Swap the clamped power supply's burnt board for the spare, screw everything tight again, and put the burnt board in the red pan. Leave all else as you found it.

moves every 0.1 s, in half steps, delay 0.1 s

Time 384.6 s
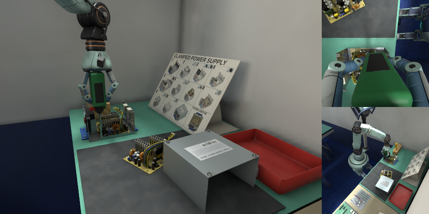C518 R449548413502599488400502508034t500473645i524518645m486511642e408446355

R498514500
Ri467477478m524484483
hold
hold
hold
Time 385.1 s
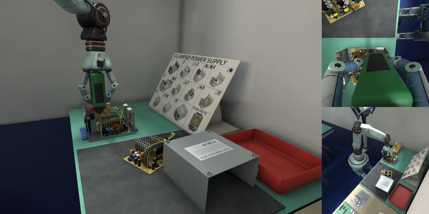C518 R449548413502599488400503508034t500473645i524518645m486511642e408446355

hold
R500514500
hold
hold
hold
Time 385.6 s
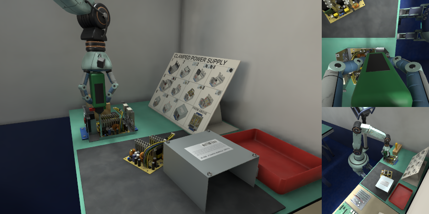C518 R449548413502599488400503508034t500473646i524518645m486511642e409446355

hold
R499512498500500502500
Ri463479477m521481483
hold
Ri461481477m518479484
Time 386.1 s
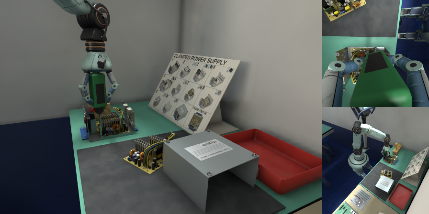C518 R449548414502599489400502505035t500473645i528516646m489513641e408446355

hold
hold
Ri461482477m518478484
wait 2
R499504496498502501500i460483477
R499498496498494501500
R497496497498482501500i459482476m518477483
R497496497498472501500
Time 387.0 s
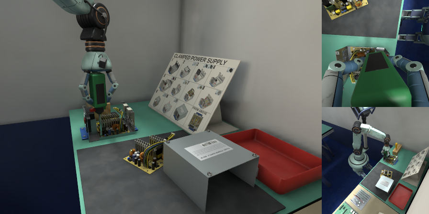C518 R449548413502599489400502499034t500473645i526517646m487512642e408446355

R497496497500470502500
R496494499500474500500t501530485i465480478m523481482
R498484500498486500500i468479479m525482481
R500470502i471478479m528484480
R501450502500510500500i473477480
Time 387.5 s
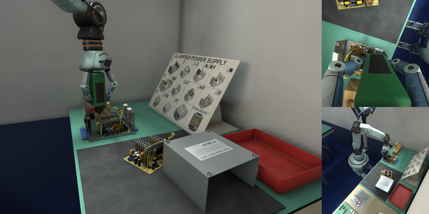C518 R449546413504599489403502477034t500472646i517521645m481507643e407445353

R502442500500522500500i475476481m530486479
R504432501500528500500
R501430504500528500500
R494432515500528500500t500531484i475475481m531487479
R487442528498524501500
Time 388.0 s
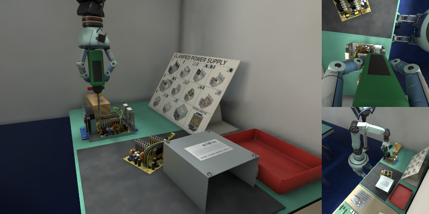C518 R449529414502599489400502499034t500472646i518520645m481507643e404444349

R474464549498514501500i475474481
R460488566
R453498575
R456500574i474473480m530487479
R455500576502500500500
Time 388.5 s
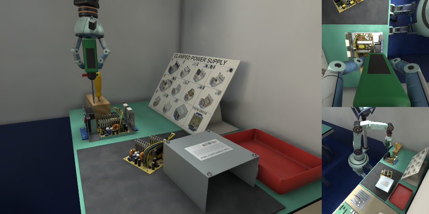C518 R439522430501599487400502507034t500472646i520520645m482508643e407446357

R456500574
R453500575
R454500573i472473479m529487480
R456498574
R458498574
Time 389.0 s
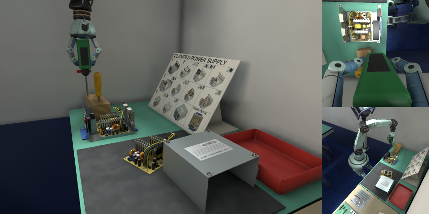C518 R427523450501599488400502507034t500472646i522519646m484509642e408450372

R463502578
R475504580
R490504586
R502504585i471473478
R509506584
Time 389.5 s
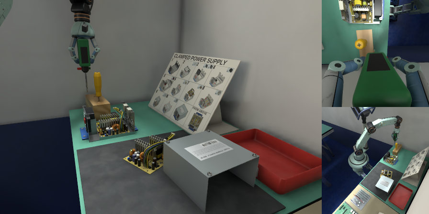C518 R420523473501599488400502508034t500472646i523518646m485510642e407461392

R513512575
R509524547
R505532524
R503520507
hold
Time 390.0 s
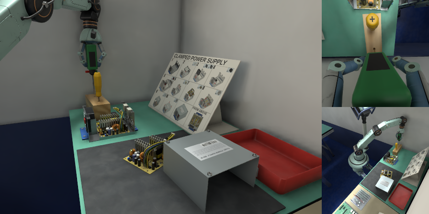C518 R422529487501599488400501507034t500472646i524518646m486510642e407477409

hold
hold
R498510500
R497526497498502500500
R499536498
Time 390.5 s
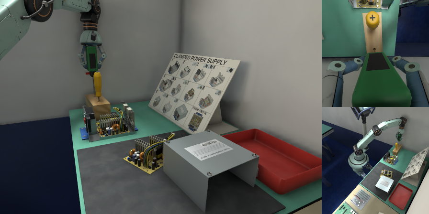C518 R422531487501599488400502508034t500472646i524518646m486510642e407476409

R500542498
R500552500i469473477m526487481
R500558500
R500550498
R500528498
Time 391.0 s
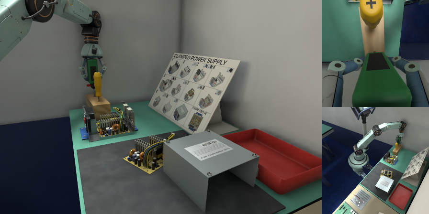C518 R422546487501599487400502508034t500472646i524518646m486510642e408477409

R499512498
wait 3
R500500500t500516494i482486491m514493492
Rt500501500i499500500m501500500
Rt500498500i502501500m498501500
Rt500496500i503502500m497502500
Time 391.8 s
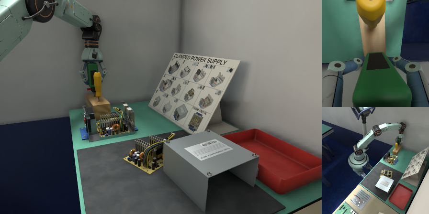C518 R422548487501599488400502508037t500471646i525519646m485511643e408477409

Rt500494500i505501500m491505502
Rt500494500i506500500m486507503
Rt500497500i504499500m488505503
Ri501498500m492503502
hold
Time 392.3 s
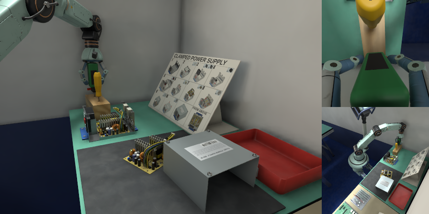C518 R422548486501599487400502508054t500464646i531519646m472517645e408477409

hold
R500476500t500492500i507504500m492504500
R500450500t500480500i517510500m482510500
R500424500t500470500i527515500m473515500
R500406500t500464500i532518500m466520500
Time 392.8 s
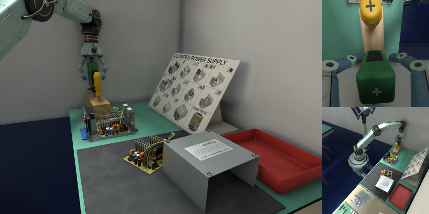C518 R422541486501599487400502508077t500452647i540523647m462522647e408476409

R500402498500502498500t500474501i526515500m464521497
R502410490500510498500t500486500i516509499m468519492
R510440467502526499500t500493499m476514489
R520476443503544497500t500496499m481511490
R530494419505560495500t500497499m492505495
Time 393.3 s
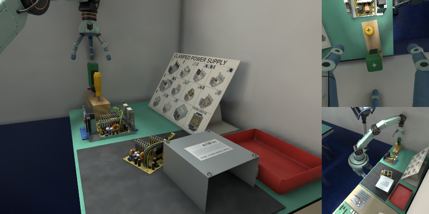C518 R424520481501599489403503523142t500419647i571541647m421546643e407472405

R537500406505570495500m507496504
R539502398505574497500t500501500m512493507
R539504398505576497500m511493506
R537502398504578499500
R538502400502576499500
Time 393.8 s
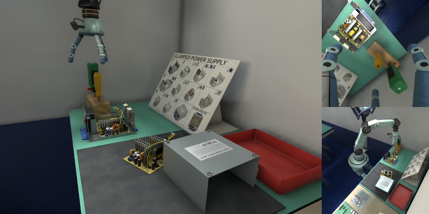C518 R434521454498600495440503580142t500418646i571541647m427542646e411453377

R544506403502574499500
R548510409502576500500
R560516413502578500500
R568522422501578502500
R572524429501574502500
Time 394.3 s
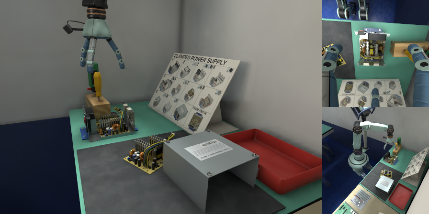C518 R448524429496600500509500600142t500418646i571541647m428541646e408446356

R577528434501574502500
R581530435501576504500
R583530436499576504500
R583530436499576504500
R581530437501574506500
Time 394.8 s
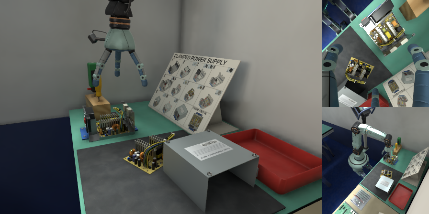C518 R470532411493600506573501568142t500418646i571541647m428541646e410446353

R581530435501574506500
R581530435499574506500
R583530436498576508500
R583530437498574510500
R583532436498574510500
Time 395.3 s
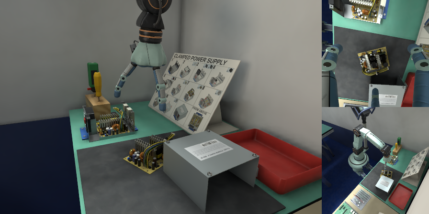C518 R490539395491599511599508510142t500418646i571541647m428541646e420450355

R581532435498576510500
R579530435497574512500
R581530435497574512500
R576530440497568512500
R563524449497558512500
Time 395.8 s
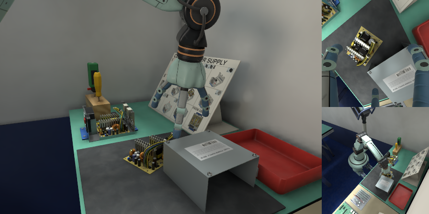C518 R514549376489598517575519437142t500418646i571541647m428541646e438459353

R548518462498546508500
R533512475499530504500
R515506487500514502500
hold
hold
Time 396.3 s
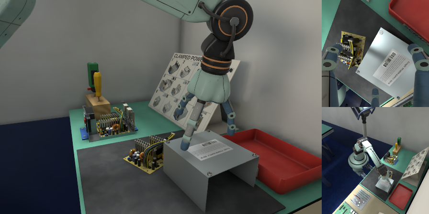C518 R524552368488597519551523417142t500418646i571541647m428541646e448467350

hold
Rt500498499i502501499m499501499
Rt500491496i508505496m493504496
Rt500481488i517510489m484510489
Rt500477483i521512484m479512484
Rt500480484i518510485m482511485
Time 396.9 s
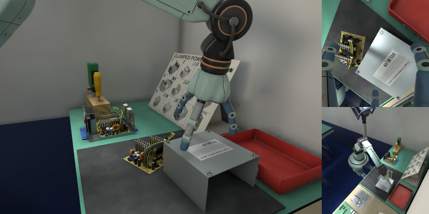C518 R524552368489597519551522417142t500410642i578545643m423545643e448467350

Rt500490490
Rt500496496i505503495
hold
hold
R502518500
R502534500
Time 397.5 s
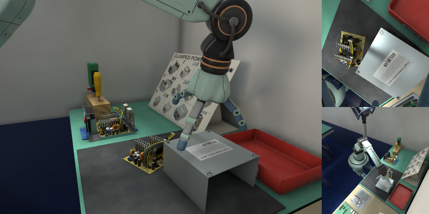C518 R524552368489597519552522417142t500391627i594554630m406555630e448467350

R502540500
R500538500
R498532500
R496526499
R499514498
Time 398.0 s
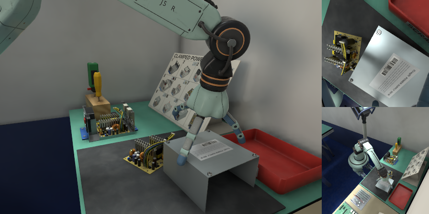C518 R524562368488597519552522417142t500391627i594554630m406555630e451469350

R500504498
hold
hold
R498500500
hold
R498500500
